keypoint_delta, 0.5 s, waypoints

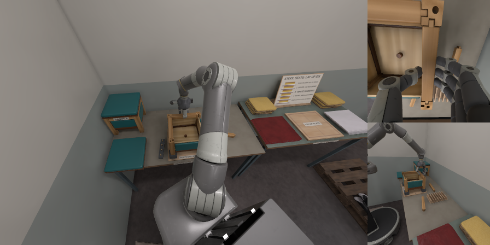R 2 736 728, 0 100 3, -12 -3 99, 26, tips 0 -26 175, 30 23 178, 0 23 178, -30 23 178. Base. Head -32 49. Camera 970, 0 75 66, 100 0 0

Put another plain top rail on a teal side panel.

R500500500500500495499500505t500497500i500503500m500503500r500503500 B500500501 E501500
